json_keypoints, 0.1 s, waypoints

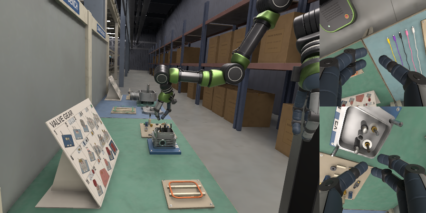R 567 -322 166, 20 -10 -97, 85 52 12, 10, tips 0 -17 145, 12 16 147, -12 3 144. L 359 380 320, 0 0 -100, 50 87 0, 20, tips 0 19 145, 12 -18 146, -12 -18 147. Base. Camera 726 763 437, -14 -97 -19, -99 13 6
{"right": {"points": [543.1, -310.5, 282.8, 554.5, -330.1, 164.0, 579.7, -314.6, 167.6], "thumb": [0.0, -17.0, 145.1], "index": [11.5, 16.3, 147.2], "middle": [-11.5, 3.4, 144.4]}, "left": {"points": [358.9, 380.0, 440.0, 369.0, 397.8, 320.1, 349.0, 363.1, 320.0], "thumb": [0.0, 19.1, 145.4], "index": [11.5, -17.9, 146.3], "middle": [-11.5, -18.2, 146.7]}, "base": [0.0, 0.0, 0.000]}

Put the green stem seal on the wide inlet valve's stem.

{"right": {"points": [535.9, -315.2, 283.8, 530.4, -344.3, 162.7, 587.9, -309.1, 170.6], "thumb": [0.0, -36.4, 146.2], "index": [11.5, 35.5, 146.9], "middle": [-11.5, 34.1, 147.0]}, "left": {"points": [358.1, 380.1, 440.2, 368.1, 397.4, 320.3, 348.5, 363.6, 320.1], "thumb": [0.0, 18.8, 145.6], "index": [11.5, -17.5, 146.4], "middle": [-11.5, -19.0, 146.2]}, "base": [-0.4, 0.5, 0.000]}
